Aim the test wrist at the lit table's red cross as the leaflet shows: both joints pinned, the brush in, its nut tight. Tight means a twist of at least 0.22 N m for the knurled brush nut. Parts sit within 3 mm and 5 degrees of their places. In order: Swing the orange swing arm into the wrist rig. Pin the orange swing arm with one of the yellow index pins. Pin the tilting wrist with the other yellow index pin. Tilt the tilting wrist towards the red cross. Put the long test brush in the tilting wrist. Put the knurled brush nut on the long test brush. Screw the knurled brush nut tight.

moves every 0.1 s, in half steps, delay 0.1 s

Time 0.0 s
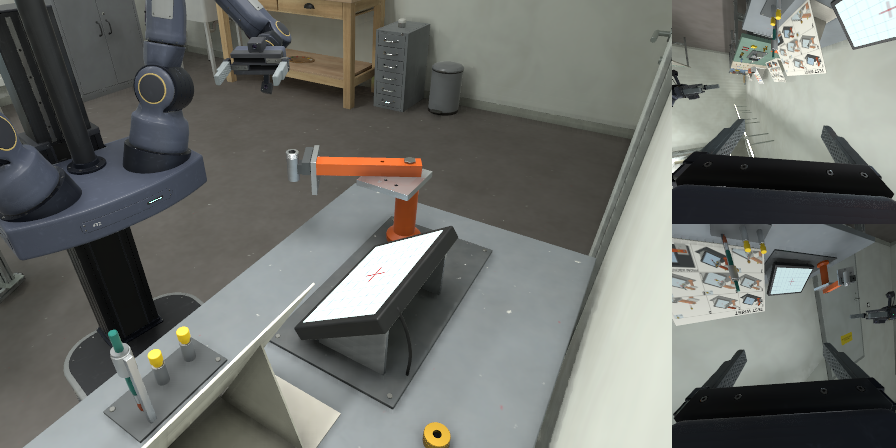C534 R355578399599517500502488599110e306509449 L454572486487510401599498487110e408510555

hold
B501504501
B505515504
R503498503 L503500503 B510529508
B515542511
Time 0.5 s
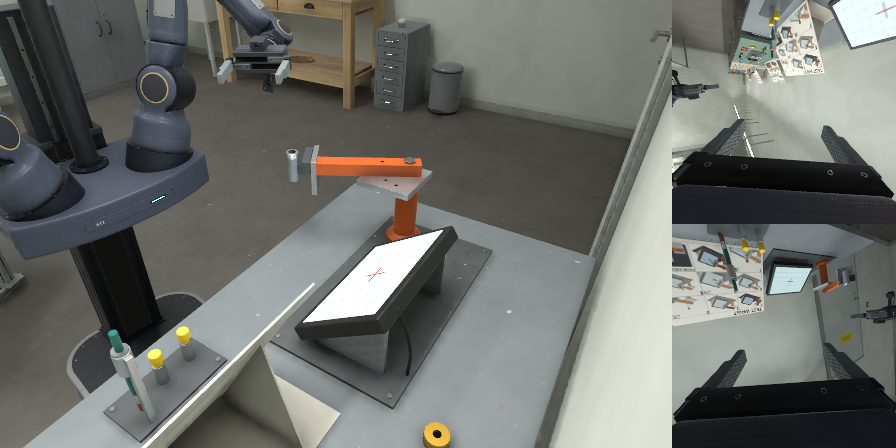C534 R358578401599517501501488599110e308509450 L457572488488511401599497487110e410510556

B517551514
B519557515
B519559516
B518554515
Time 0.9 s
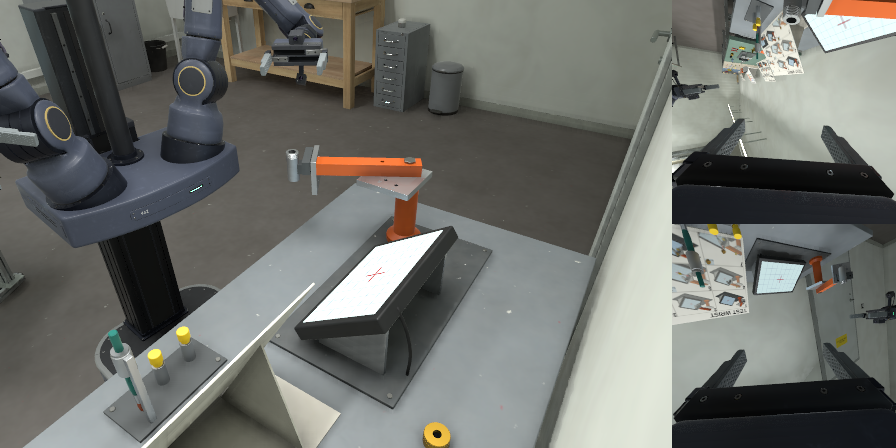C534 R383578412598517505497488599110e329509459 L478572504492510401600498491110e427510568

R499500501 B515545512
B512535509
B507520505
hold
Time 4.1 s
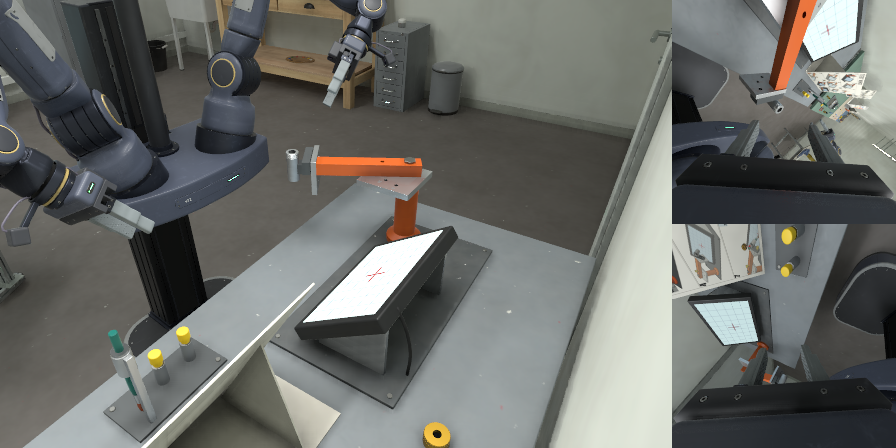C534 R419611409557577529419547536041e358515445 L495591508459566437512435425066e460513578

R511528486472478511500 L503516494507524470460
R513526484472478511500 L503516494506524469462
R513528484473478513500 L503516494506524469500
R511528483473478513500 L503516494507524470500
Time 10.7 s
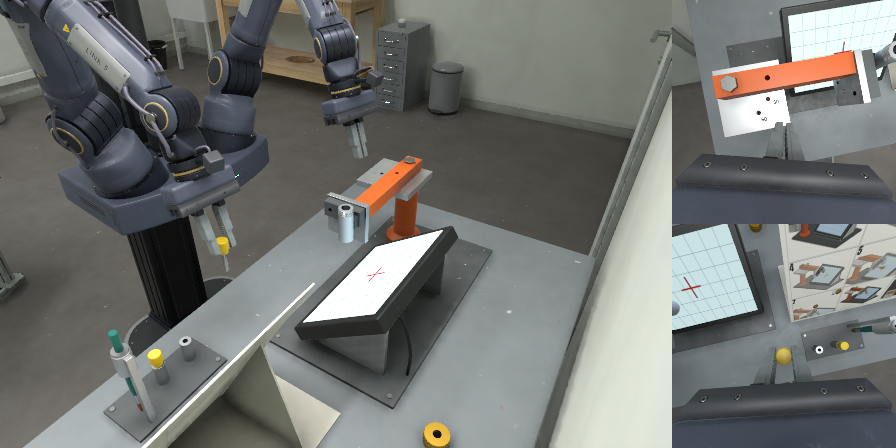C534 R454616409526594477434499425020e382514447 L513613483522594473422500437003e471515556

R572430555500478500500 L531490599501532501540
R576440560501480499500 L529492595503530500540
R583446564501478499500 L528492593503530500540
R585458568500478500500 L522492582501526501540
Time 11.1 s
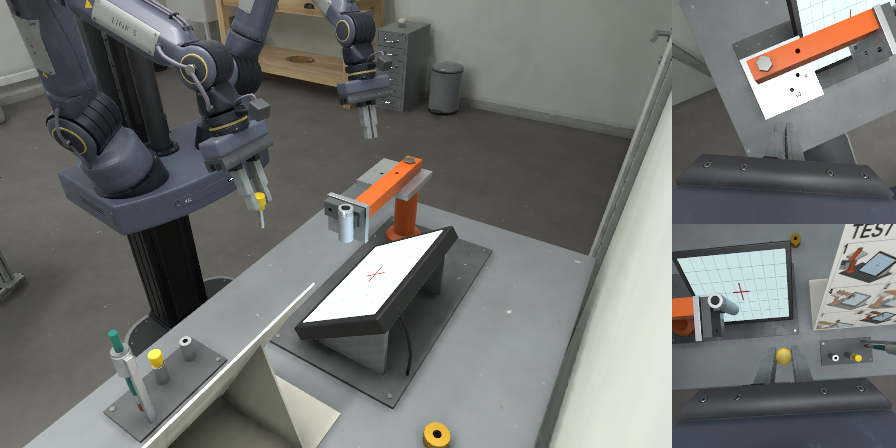C534 R470603421529594481447500415020e384513450 L520611503515594470410500456003e468515570

R585466568499480499500 L520492568500522500540
R587476571499480499500 L515494555501518499533
R586484570500480500500 L511496542503514500500
R587492571501478499500 L504498524501508501500
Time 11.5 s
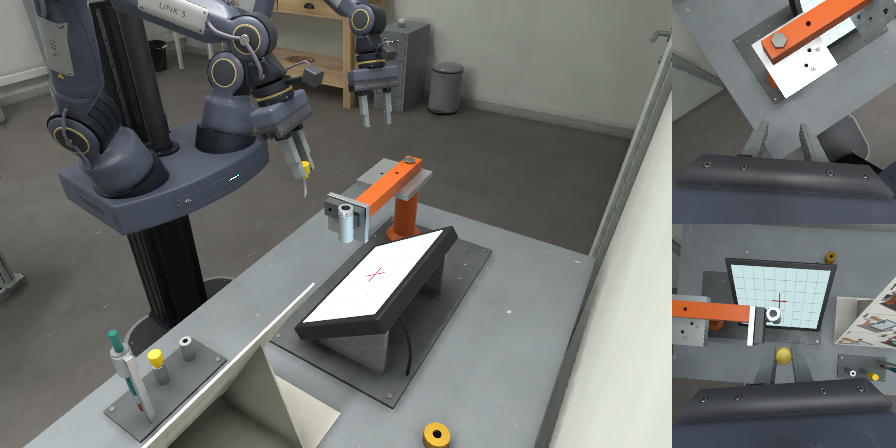C534 R488596435531594485460499408020e394515452 L524610517510594469405500469050e465514576

R587498574501478499500 L500498508
R586500572499478499500
R587500574499478499500
R586500572500480500500
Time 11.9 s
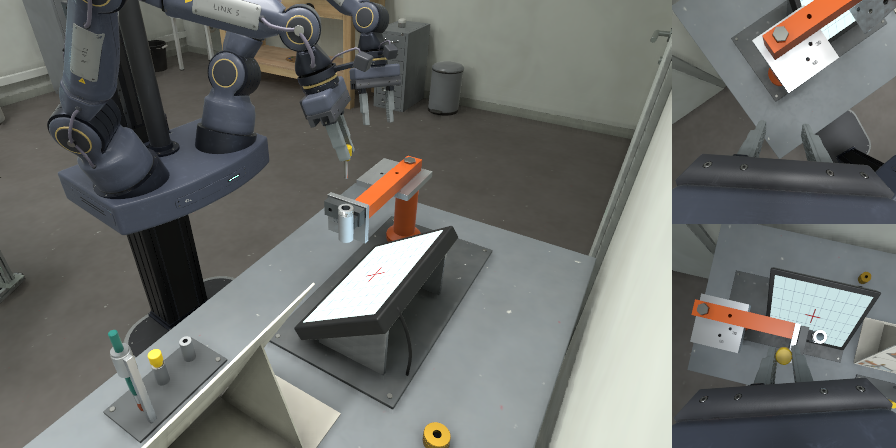C534 R507596450533594490475499403020e409520455 L524610519509595469404499472050e464514577

R586502572501480499500
R580502570501480499500
R571506560500482497500
R555514547500486497500
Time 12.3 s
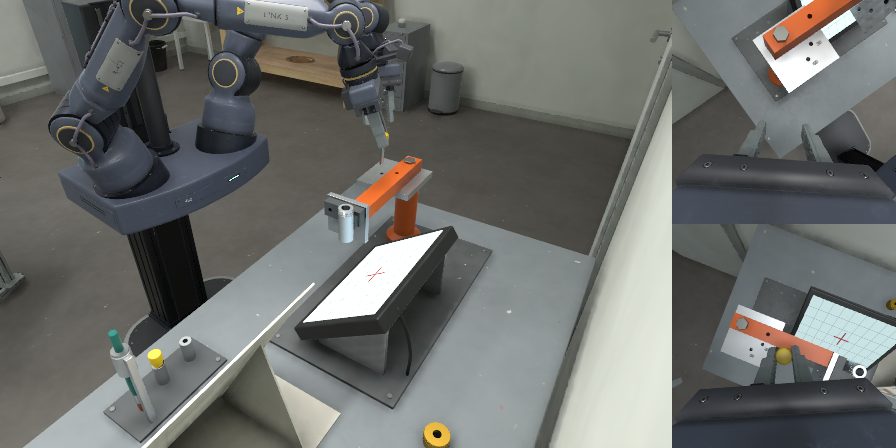C534 R525597465533594496489499401020e425530461 L525610519509595469404499472050e464514577

R541522535499490499500
R521524518
R506522506
R497514500501500499500
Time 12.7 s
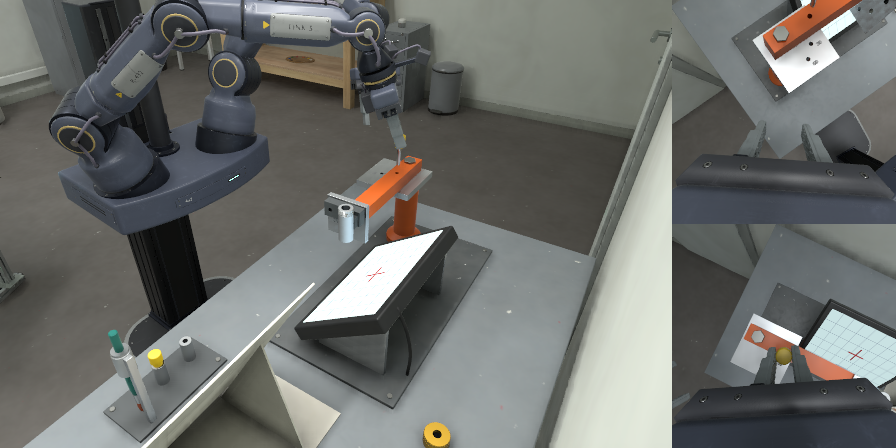C534 R532602471534594497495499400020e434538466 L525610519509595469404499472050e464514577

hold
hold
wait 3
R494496497 L496498499
hold
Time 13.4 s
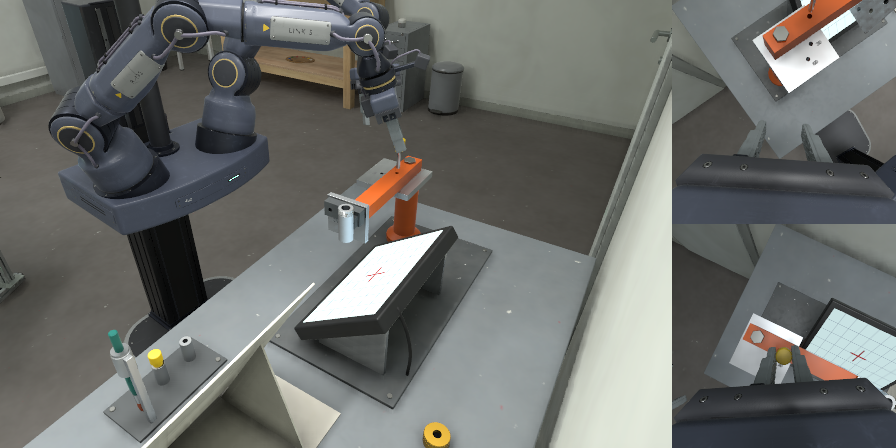C534 R532603471534594498495499400020e434538465 L524610519509595469404499471050e464514577

R496498499
hold
hold
R497506500
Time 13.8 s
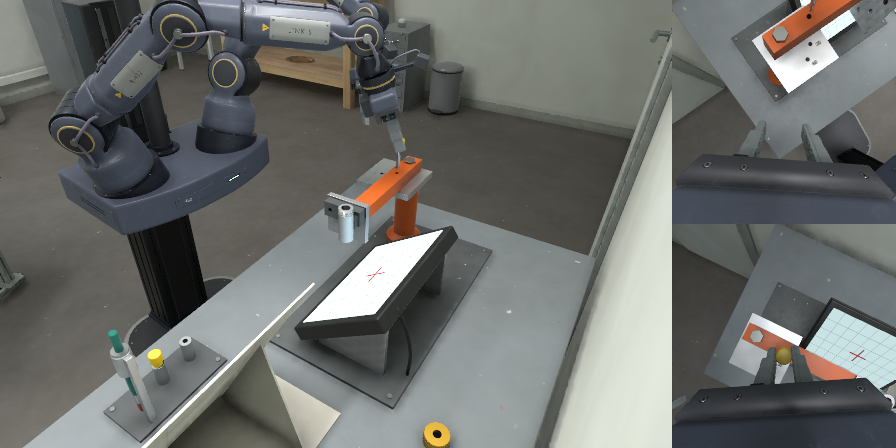C534 R532603471534594498495499400020e434538465 L524610519509595469404499472050e464514577

R496512501
R496514499
R496508499
R497508500
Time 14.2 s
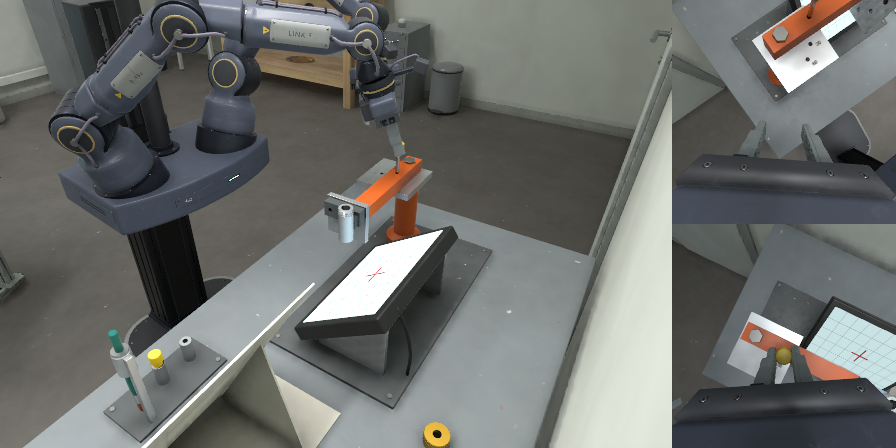C534 R532605471534594497495499400020e434538465 L524610519509595469404499472050e464514577

R497506500
R497504500
hold
hold
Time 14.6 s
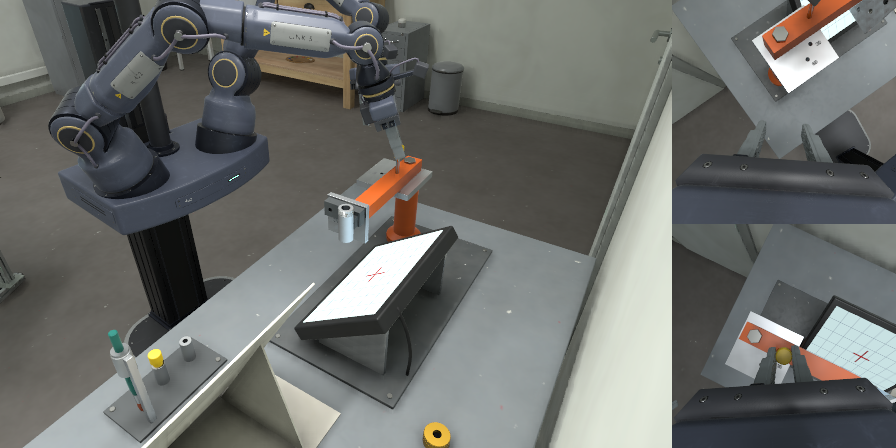C534 R532607471534594497495499400020e434539465 L524610519509595469404499472050e464514577

hold
R497510500
R497520500
R496526499
R496524499
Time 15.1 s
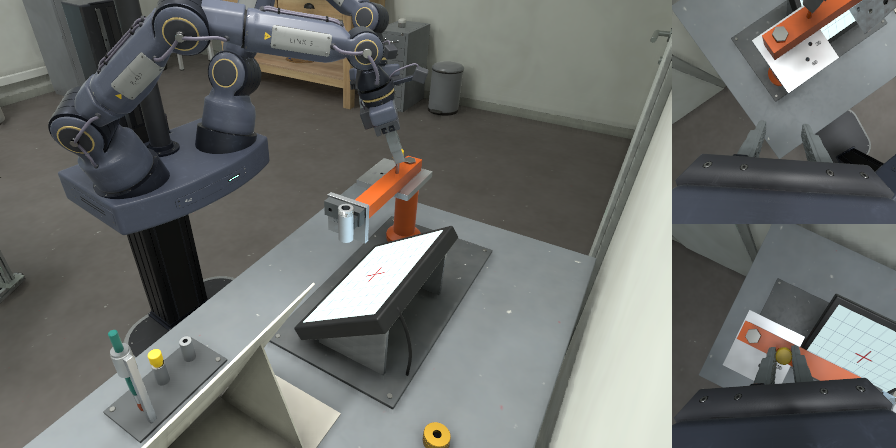C534 R532610471534594498495499400020e435539465 L524610519509595469404499472050e464514577

R497520500
R497516500
R497514500
R497516500
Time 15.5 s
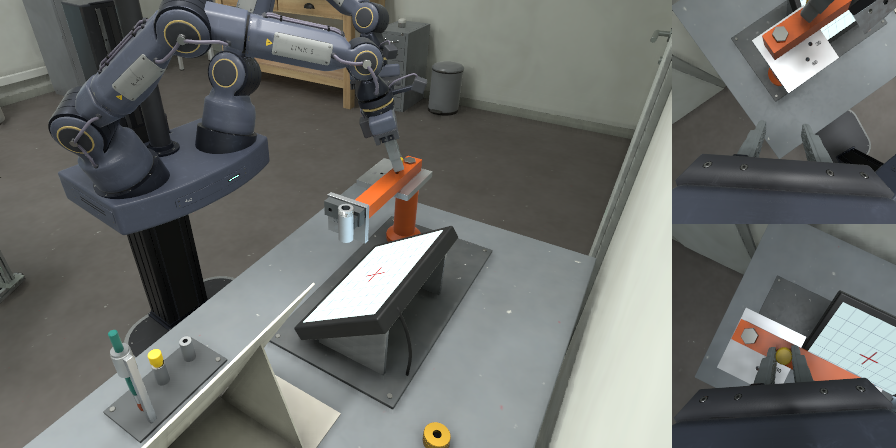C534 R532614471534594498495499400020e436540465 L524610519509595469404499472050e464514577

R497510500
hold
hold
R496502499500498500520
hold
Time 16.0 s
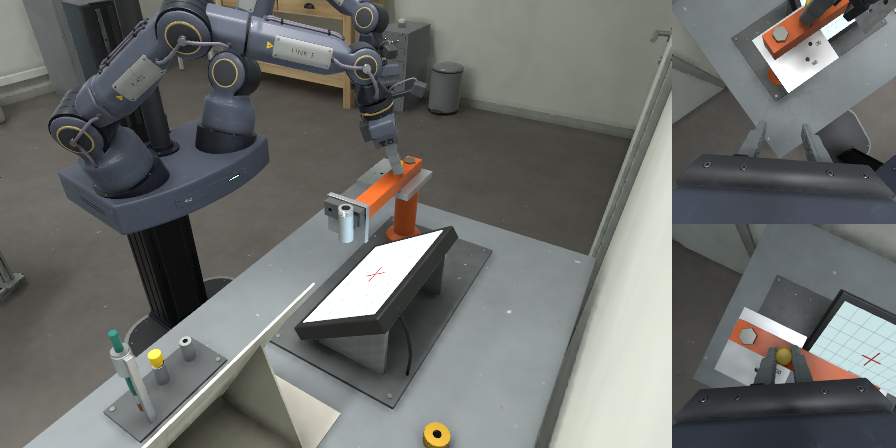C534 R532616471535594498495499400020e436541464 L524610519509595469404499472050e464514577

hold
hold
R497500500
hold
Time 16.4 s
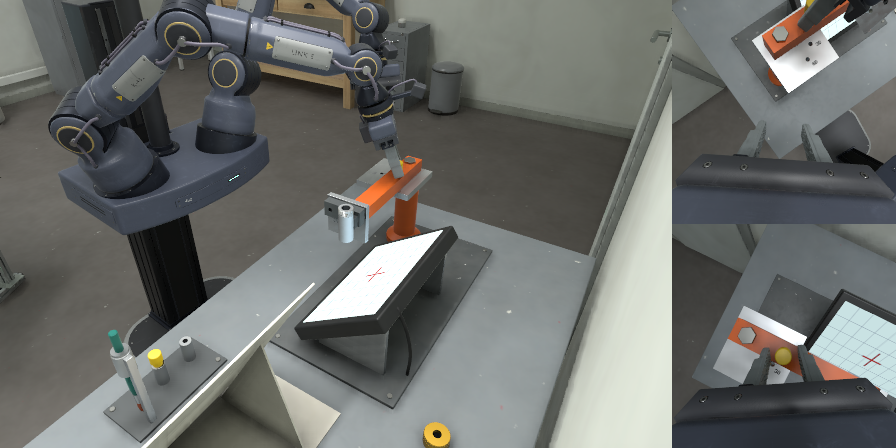C534 R532616471535594498496499400040e436541464 L524610519509595469404499472050e464514577

R497482500
R496458499
R480438486500506500500
R453434465500514500500
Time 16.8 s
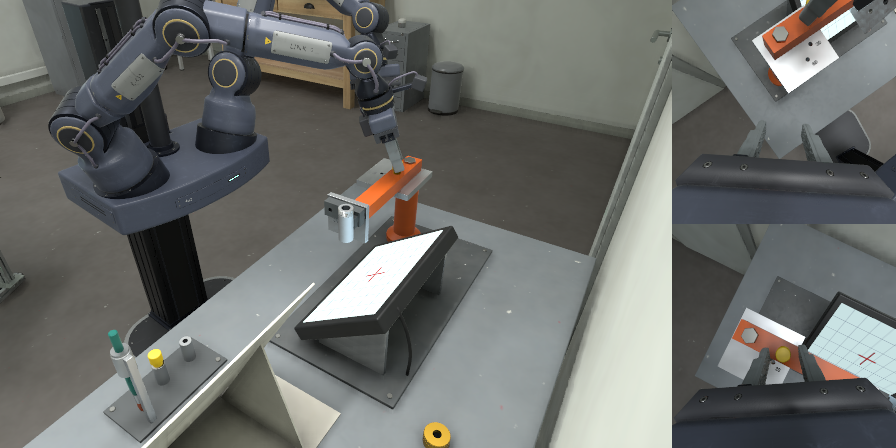C534 R532611471535594498496499400040e435540464 L524610519509595469404499472050e464514577

R429446443500520500500
R415462432500522500500
R411480428500522500500
R410490426500522500500
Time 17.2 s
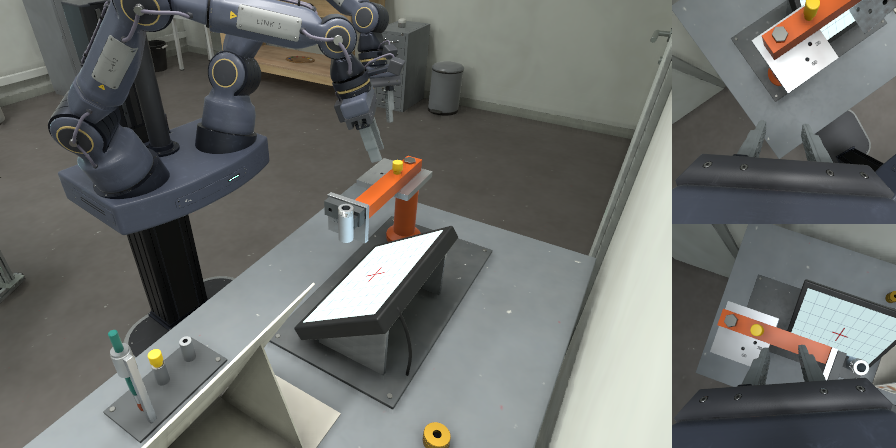C534 R517601459534594493482499402040e423528460 L524610519509595469404499472050e464514577

R413496429500522500500
R411496430500522500500
R410498429499522501500
R411500428500522503500
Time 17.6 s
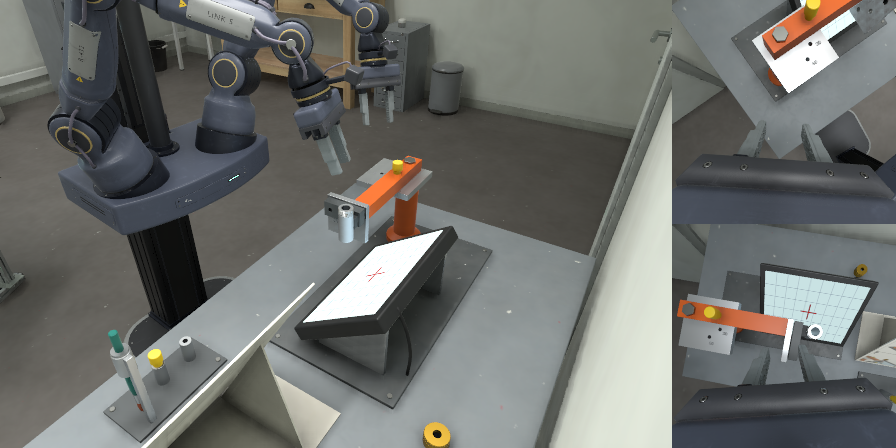C534 R499601444533593488466499406040e408519456 L524610519508595469404499472050e464514577

R410502426501522501500 L494498486500504500500
R411506428500522500500 L487496459500512500500
R408514428500522500500 L480494426499520499500
R414520430500522500500 L475492407499526499500
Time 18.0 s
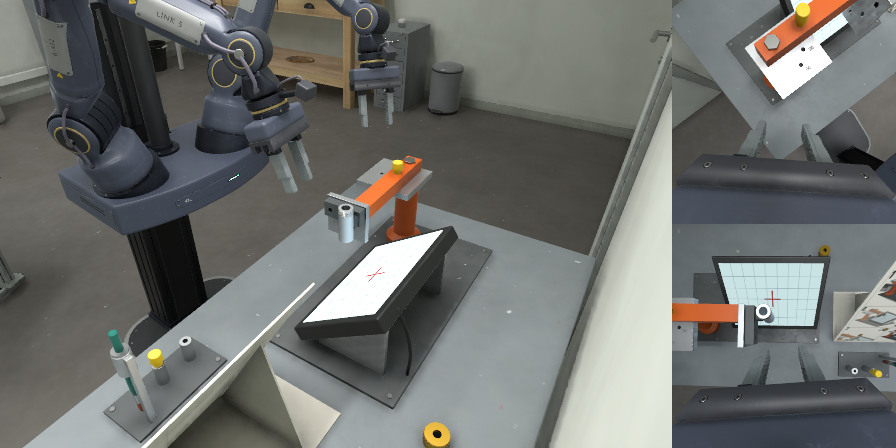C534 R481602429530594482452499412040e394515452 L523609513507595468403499477050e466515576

R414526430500522500500 L472492395500530500500
R414530430500522500500 L469492390500530500500
R417536433500522500500 L471492391499530499500
R418542435500524500500 L469492390499530499500
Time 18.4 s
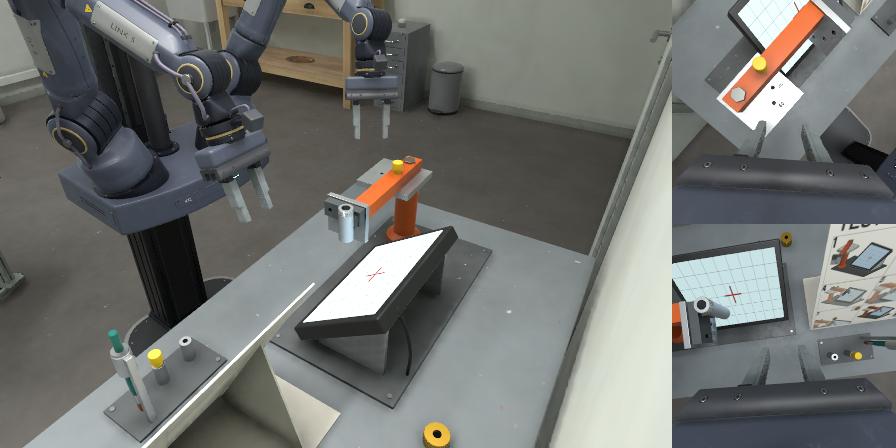C534 R464608414528594478439500421040e385513450 L518608491500595467400499498050e474518568

R420548436499524501500 L472492390500530500500
R420552436499522501500 L472492390499530501500
R422554439500522500500 L472492392497530500500e543538429
R422556439500522500500 L471492394499530499500
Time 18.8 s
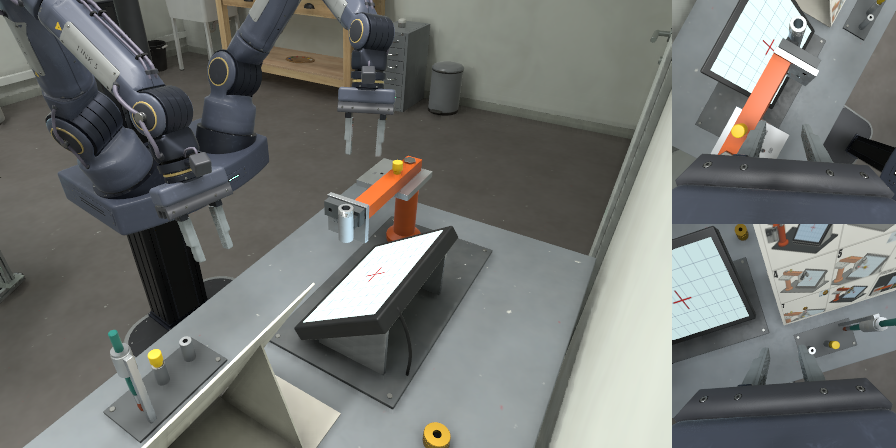C534 R447618401523594474426500432040e381514447 L512607468493594468402499520050e483523555

R427558440500522500500 L472494395499530499500
R428560442500522500500 L472492392497530500500
R434562448500522500500 L473494397499530501500
R441562452500520500500 L475494404500528500500
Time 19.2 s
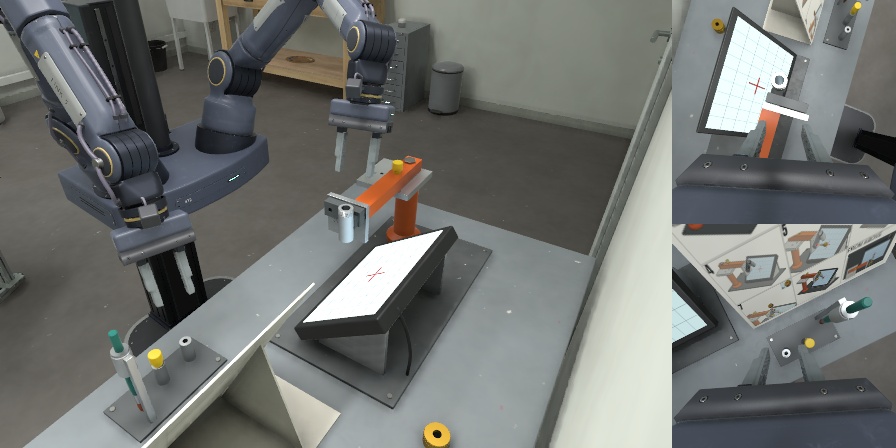C534 R432631388519594471416500445040e382517442 L507605446486594469409499540050e489531538

R455560463500514500500 L478500421499522499500
R472554474500508500500 L483508438499518499500
R483544486 L489516460497512500500
R492532491 L494522480
